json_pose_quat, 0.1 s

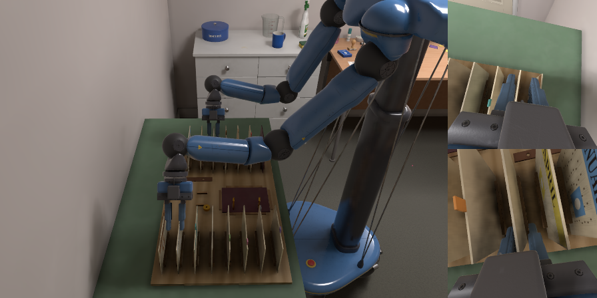R 548 -63 84, 1 53 -85, 100 -1 1, 22. L 649 495 190, 1 64 -77, 100 -1 1, 26. Base. Camera 525 1143 973, -1 -79 -62, -100 2 0
{"right": {"position": [0.548, -0.063, 0.084], "rotation": [0.192, -0.682, -0.677, -0.198], "gripper": 0.022}, "left": {"position": [0.649, 0.495, 0.190], "rotation": [0.239, -0.665, -0.664, -0.246], "gripper": 0.026}, "base": [0.000, 0.000, 0.000]}

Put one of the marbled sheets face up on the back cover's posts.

{"right": {"position": [0.548, -0.055, 0.081], "rotation": [0.192, -0.682, -0.677, -0.200], "gripper": 0.018}, "left": {"position": [0.649, 0.494, 0.190]}}
